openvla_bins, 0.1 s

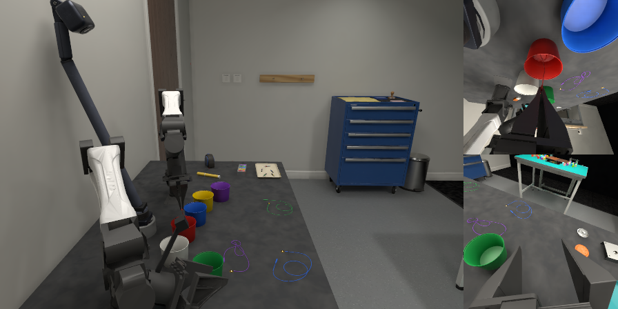R -36 256 641, 85 34 41, 45 -4 -89, 75. L -157 162 938, 15 97 -19, 98 -12 17, 3. Camera 557, 0 -95 -31

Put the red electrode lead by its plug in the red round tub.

128 128 128 128 128 128 255 128 134 129 132 127 129 0
